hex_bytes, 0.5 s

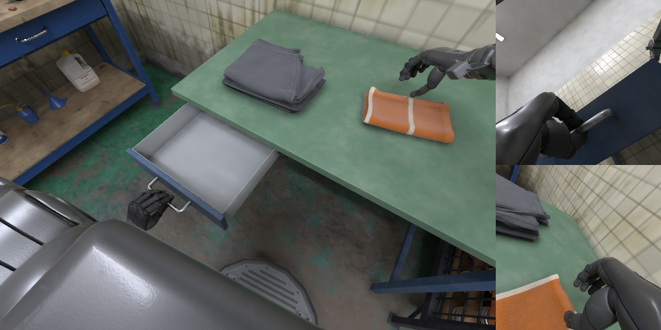R 433 407 501, -6 97 24, -24 -24 94, 40, tips 15 19 124, 21 74 126, 4 74 125, -12 75 121, -28 77 109. L -253 584 250, 58 21 79, -12 98 -17, 0, tips 16 -40 123, 22 -49 125, 7 -44 122, -12 -46 121, -27 -54 110. Base. Head 26 54. Camera 1324, -3 85 52, 100 3 0

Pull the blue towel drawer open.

80080080080080080094D8008008008008008008008008008008008008008008007F881E76B800800800FFD7F28028018008008008008008007F37F080F800800800800800800800800
